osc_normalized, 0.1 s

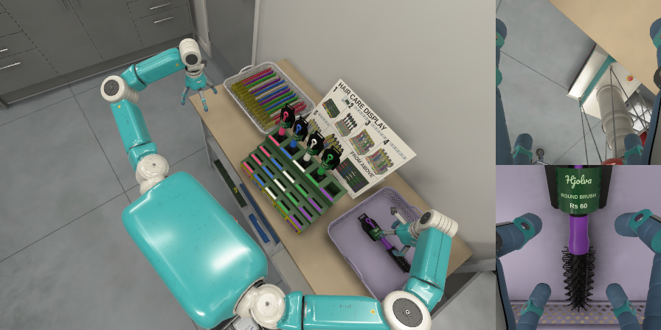R 551 -464 89, -1 0 -100, 53 -85 0, 76, tips 0 -45 123, 45 0 123, 0 45 123, -44 0 123. L 401 457 201, 0 -1 -100, 96 -30 1, 126, tips 0 73 123, 73 0 123, 0 -73 123, -73 0 123. Base. Camera 23 -188 981, 34 31 -89, 72 -69 4

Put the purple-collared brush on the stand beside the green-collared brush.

[-0.005, -0.020, -0.073, 0.000, 0.000, 0.000, -0.22, 0.000, 0.000, 0.000, 0.000, 0.000, 0.000, 0.000, 0.000, 0.000, 0.000, 0.000, 0.000, 0.000, 0.000, 0.000, 0.000, 0.000, 0.000, -1.00, 0.000, 0.000, 0.000, 0.000, 0.000, 0.000, 0.000, 0.000, 0.000, 0.000, 0.000, 0.000, 0.000, 0.000, 0.000]
